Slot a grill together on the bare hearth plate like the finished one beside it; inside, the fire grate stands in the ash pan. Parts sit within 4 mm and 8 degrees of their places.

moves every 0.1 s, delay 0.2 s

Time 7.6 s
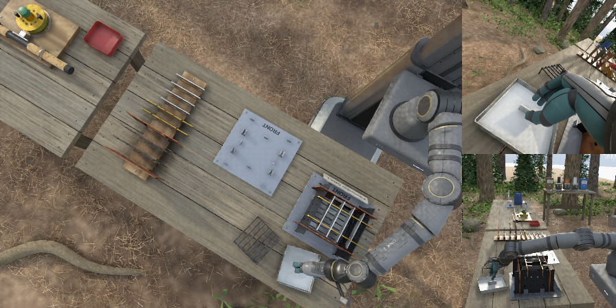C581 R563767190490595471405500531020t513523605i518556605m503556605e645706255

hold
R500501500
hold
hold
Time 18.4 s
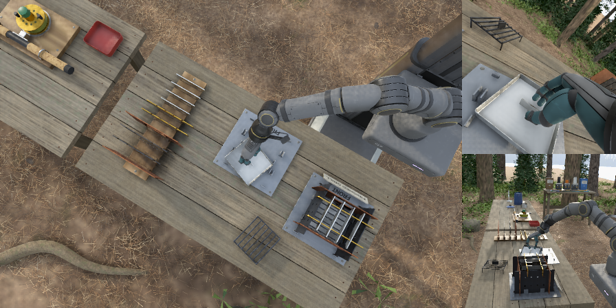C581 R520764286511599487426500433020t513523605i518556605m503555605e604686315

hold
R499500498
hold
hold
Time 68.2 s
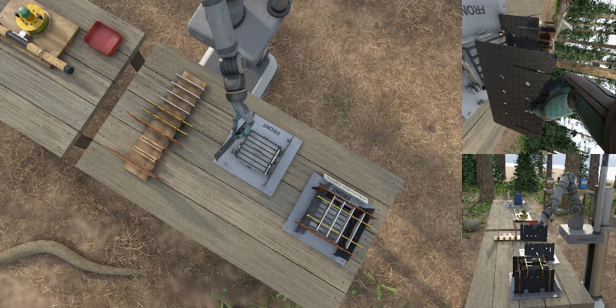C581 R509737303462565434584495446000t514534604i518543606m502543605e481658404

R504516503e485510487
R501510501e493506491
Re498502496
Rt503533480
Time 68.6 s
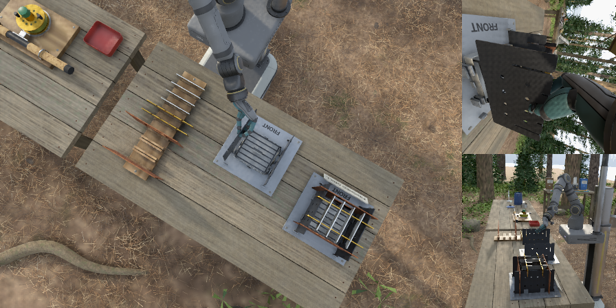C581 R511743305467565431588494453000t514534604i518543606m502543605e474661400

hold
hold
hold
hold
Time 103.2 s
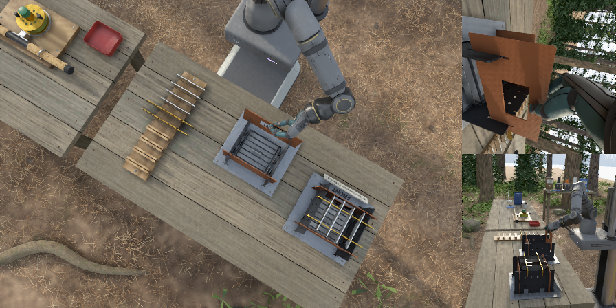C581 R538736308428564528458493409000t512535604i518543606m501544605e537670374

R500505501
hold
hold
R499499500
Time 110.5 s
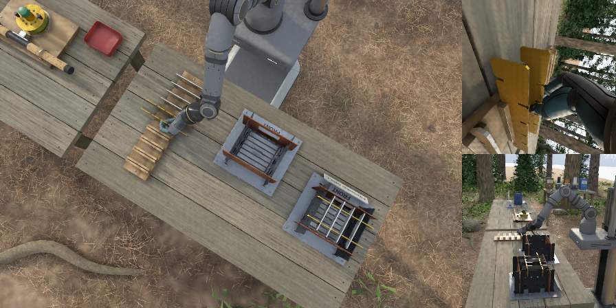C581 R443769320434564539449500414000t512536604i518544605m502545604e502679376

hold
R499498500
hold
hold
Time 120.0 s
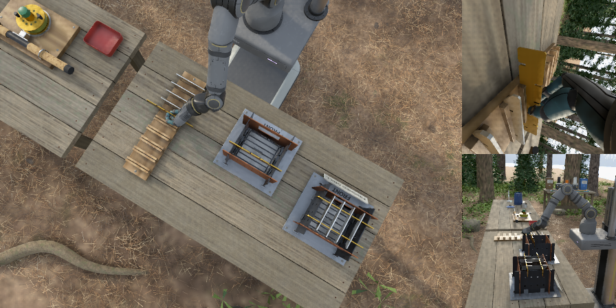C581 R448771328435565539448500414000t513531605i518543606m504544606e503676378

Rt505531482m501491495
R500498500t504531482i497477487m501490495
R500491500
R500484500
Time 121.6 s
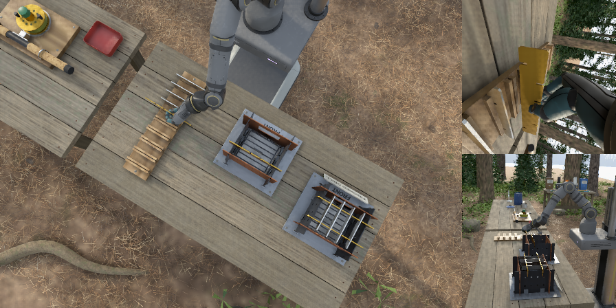C581 R448765328435565539448500414000t513534604i518542605m507544604e505672381

R540455484496500504500m499489494
R543453483496500504500
R546454483496500504500
R550458482496500503500m497488493
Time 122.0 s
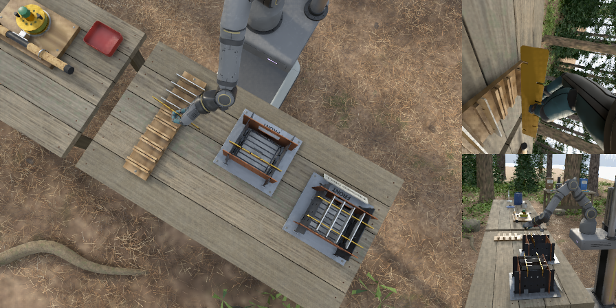C581 R458754324433564537449495414000t513534604i518543605m505543604e511667384

R554466482497500503500
R558475481498500502500
R561486481
R564493481t506531482i497477486m499489494e510508483
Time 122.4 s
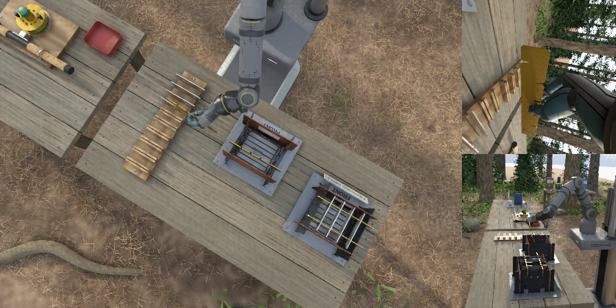C581 R474740318430563534449489415000t514534604i518543605m506543604e519662387

R564497481
R564498481
R564499481
R565499482i497478487m498488493
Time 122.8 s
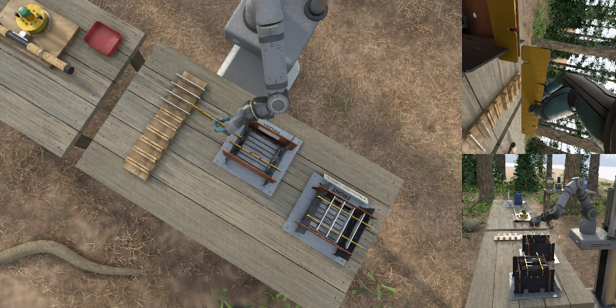C581 R495736311429563533449488415000t514534604i518542605m506544605e523664383

R565499482
R563500483
R554505485
R542511488
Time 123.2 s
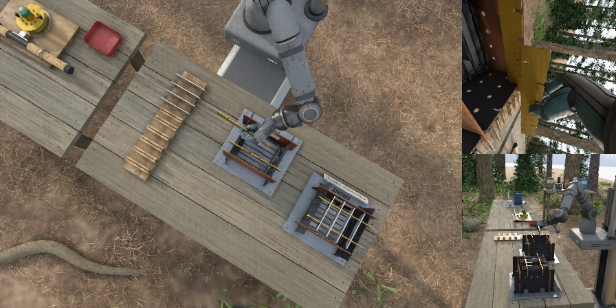C581 R516736305430563533449488415000t514534604i518542605m506543605e529670374

R524515493
R511514497
R502509499
hold
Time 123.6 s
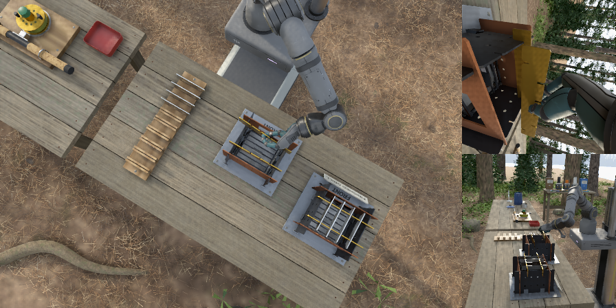C581 R532739300430563533449488415000t514534604i518542605m506543605e536678367

R499501500
hold
hold
R499500501500499500500
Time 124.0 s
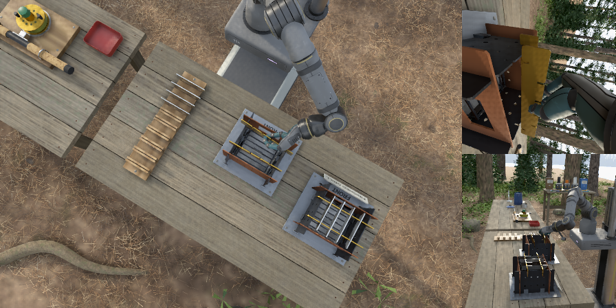C581 R533741300430563533449488415000t514534604i518542605m506543605e537679366

R500501501500496500500
R500502502500495500500
R500504502500494501500
R499505502
R499506501500497500500
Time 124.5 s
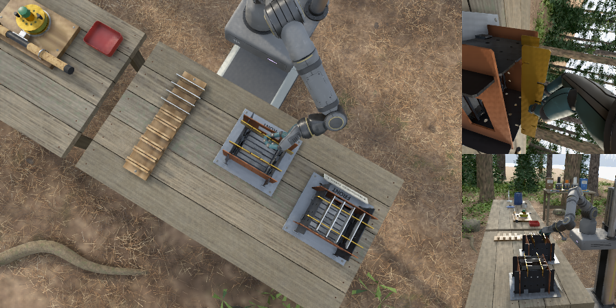C581 R533742300428563531452488413000t514534604i518542605m506543605e537678367

R499506500
R499506500t507530482m499488492
R499506500
R499506500
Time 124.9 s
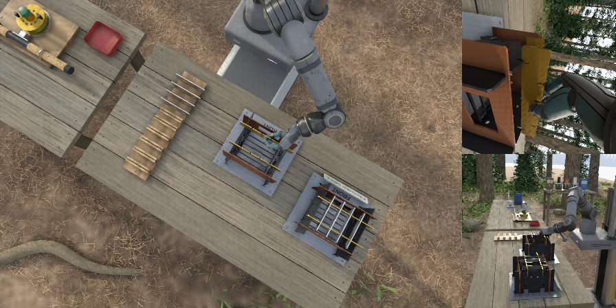C581 R533744300427562528456488411000t514534604i518542605m506543605e536678367

R499507501m501492496
R499507501i497477486m501495497
R499499500
Rt506529483i497476486m501491496
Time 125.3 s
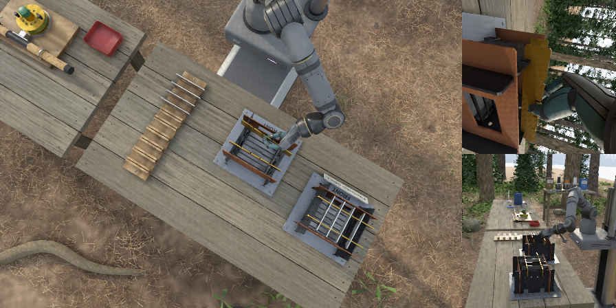C581 R533745300427562528456488411000t514534603i518543605m503542604e537679366

hold
hold
Rm500488493
hold
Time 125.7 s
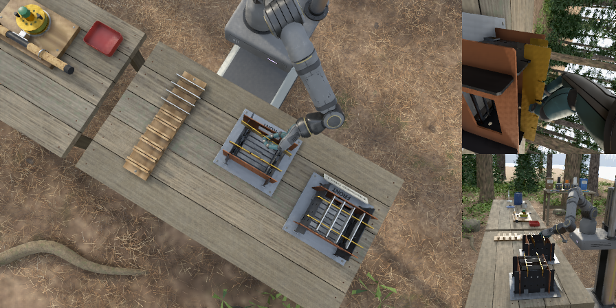C581 R533745300427562528456488411000t514535603i518543605m505544605e537679366

R499500501
R499499501501498500500m502494497
R499499502501496500500
R499500502501494500500
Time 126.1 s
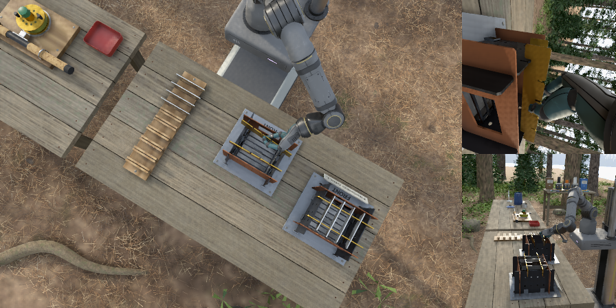C581 R533745300427562528456488411000t514535603i518543605m501542604e536679366

R499501503500493500500t505529484m502493496
R499502502i497475485m501492495
R499504501
R499506500501499499500t504528484m501491494
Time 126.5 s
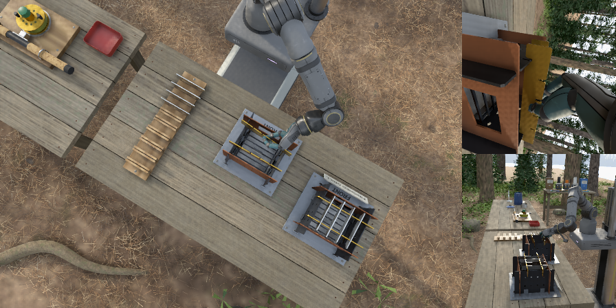C581 R533745300425562525461489409000t515535603i518544606m503543605e536677368

R499499500500500500500m501492496
R499499500501500499500
Rm500489494
Rm501491495
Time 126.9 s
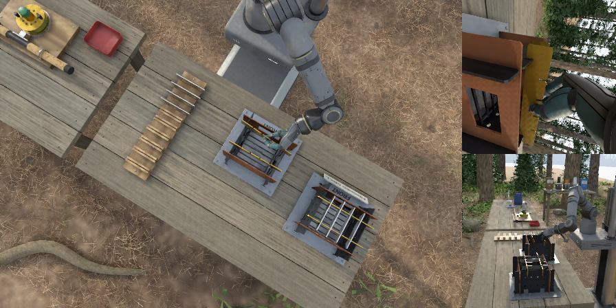C581 R533746300425562523463489408000t514535603i518544606m505544604e536676368

Rm503494497
hold
R499499501
R499499501501498499500m501490494
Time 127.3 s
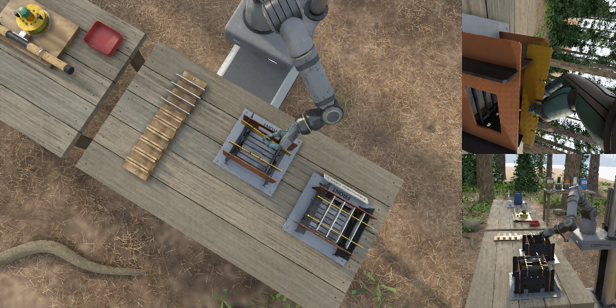C581 R533745300425562523463490408000t514535603i518544606m501543604e535676368

R499499501501496499500
R499500501501494499500
R499501501500493500500
R499502501500494500500
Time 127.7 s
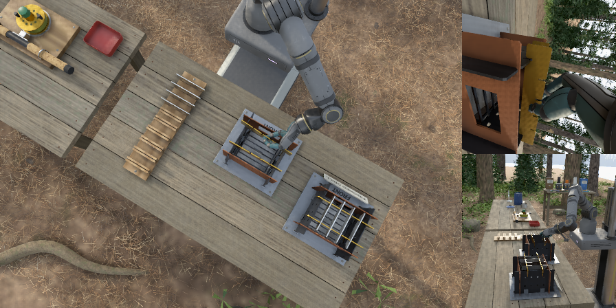C581 R533745300425563522465491407000t514535603i518544606m504543605e535675369

R499504501
R498506500501498499500
R499499500500500500500
hold
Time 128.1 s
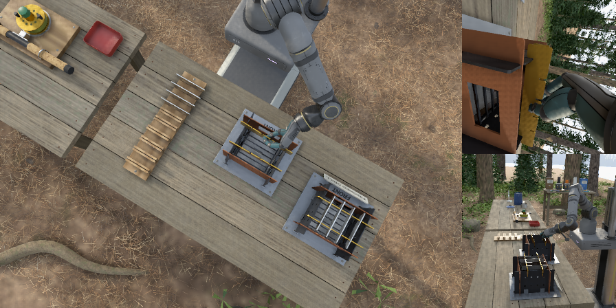C581 R533745300424562517471490405000t514535603i518544606m504543604e534674370

hold
Rt503528484i497474484
hold
hold
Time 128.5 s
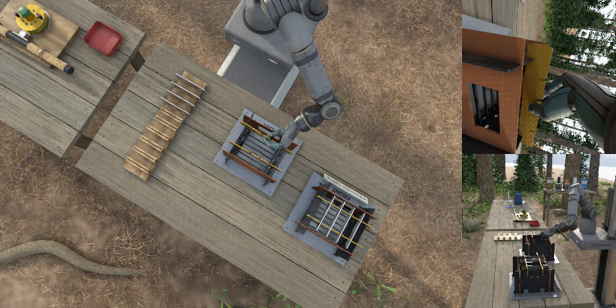C581 R533745300424562517471490405000t515535603i518544606m504543604e534674370

hold
hold
R498500500500499500500
R498502500
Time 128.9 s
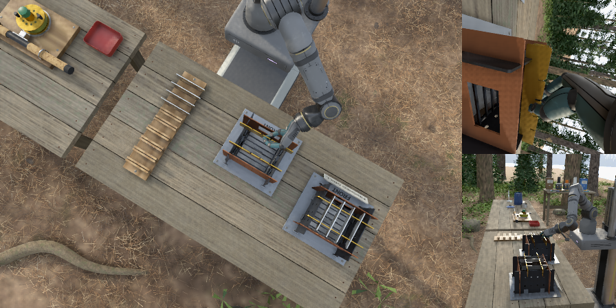C581 R533745300424562517471490405000t514535603i518543606m504543604e534674370

R498504500
R499505501501500499500
R499505500502500498500
R499505500502500498500t502527485
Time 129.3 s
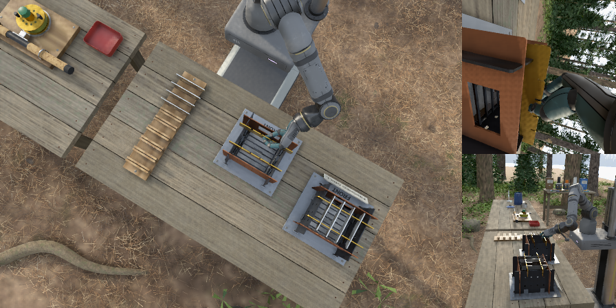C581 R533746300423562517471490405000t514535603i518543606m504543604e534674370

R499505500502500498500
hold
R499502500
hold
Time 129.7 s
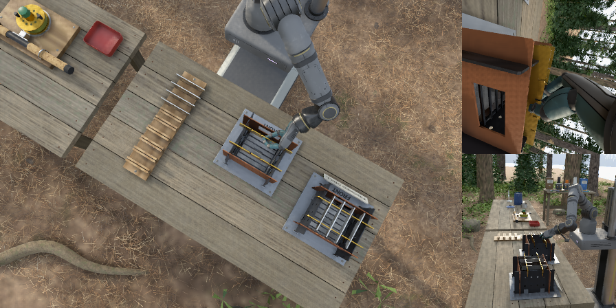C581 R533748300425563518471493405000t514535603i518543606m504543604e534675369

hold
Rt502521490i497480490m500492496
R499502501t500508497i499493497m500497498
R499501501t500499500i500501500m500501500
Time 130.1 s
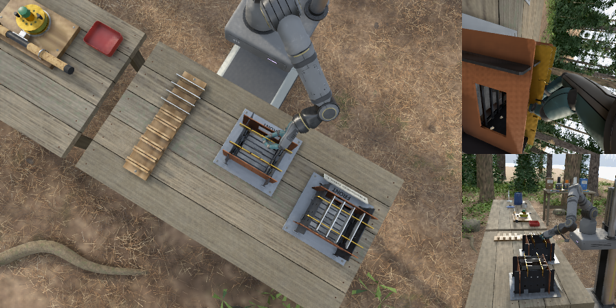C581 R533748300425564518471493405000t514535603i518543606m504543604e534675369

R499500501t500499500i500501500m500501500
R499493500t500498500i500502500m500502500
R498485500t500498500m500502500
R498474500t500494500i500507500m500506500
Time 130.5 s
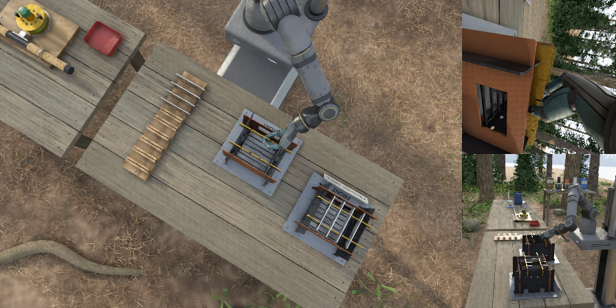C581 R533748300425564518471494404001t514533604i518546606m504545605e534675369

R498466501t500492500i500508499m500507500
R499458501t499494500i500506499m500506500
R499453500
R499456500
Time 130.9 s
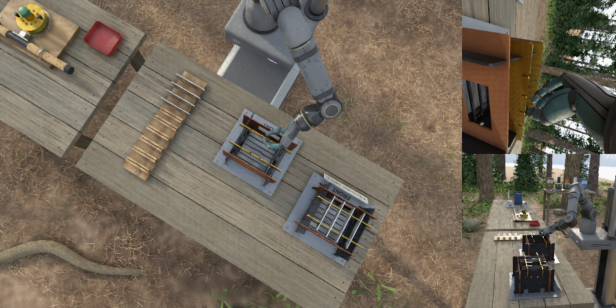C581 R533740300425564518471494404012t514527604i518552605m504551605e533672372

R499463500
R499477501
hold
hold
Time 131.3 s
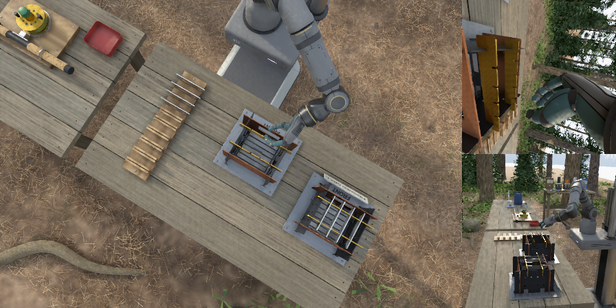C581 R533727300425564518471494404015t513525604i518553605m504553605e533667377

R499499500
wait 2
B499503500
B496511500
B491523500
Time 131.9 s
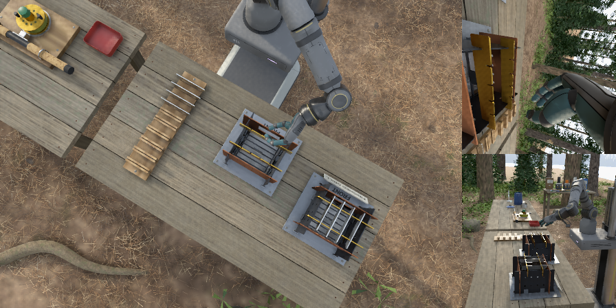C581 R533725300425564518471494404015t513525604i518553605m504553605e533666379

B485535500
B481545500
B478553500
B477559500
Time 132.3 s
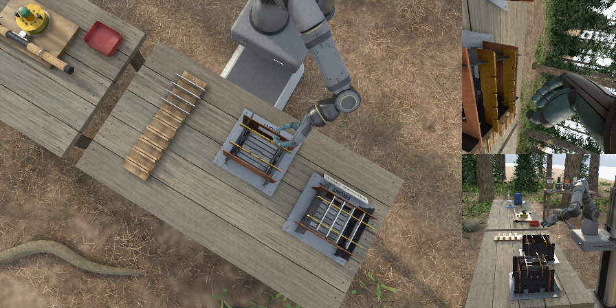C581 R541725299425564518471494404015t513525604i518553605m504553605e542666377

B476562500
B475561500
B476558499
B479552499
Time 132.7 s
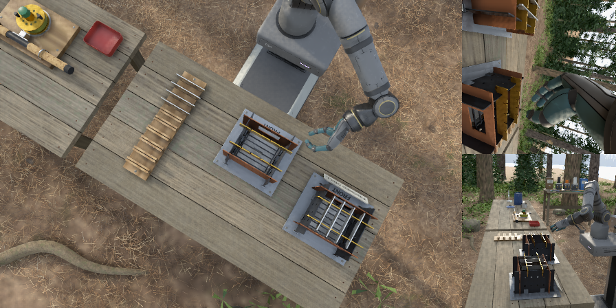C581 R570725295425564518471494404015t513525604i518553605m504553605e574666372

B482544500
B486534500
R497499501500500500500 B491523500
B496511500
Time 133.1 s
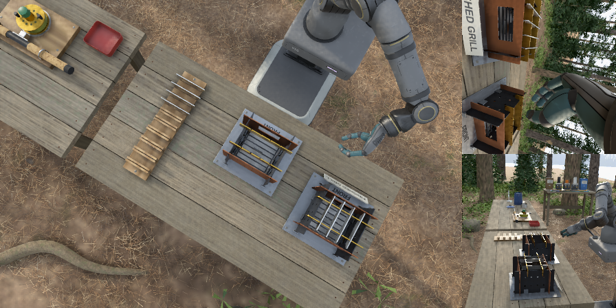C581 R590725292425563518471494404015t513525604i518553605m504553605e590666370

hold
hold
hold
R501500499
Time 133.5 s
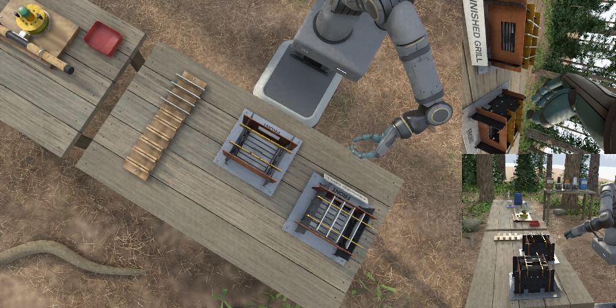C581 R596725291425563518471494404015t513525604i518553605m504553605e597666369

hold
hold
hold
R498500499
